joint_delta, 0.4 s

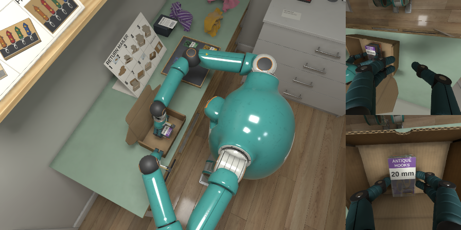R joints 99 14 -83 83 92 -80 0, 380 117 908, -1 0 -100, 3 100 0, 51, tips 0 -35 145, 12 33 146, -12 33 146. L joints 6 93 13 133 104 -79 -44, 311 312 1018, 16 -26 -95, 1 97 -26, 35, tips 0 26 146, 12 -25 147, -12 -25 147. Torso joints 485. Base. Camera 77 483 2032, 23 -37 -90, -90 -43 -5

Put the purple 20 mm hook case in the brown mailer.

R500500499500500500500509t500496500i500504501m500503500 L500500501500500500500501i500500500m500500500 B500500500
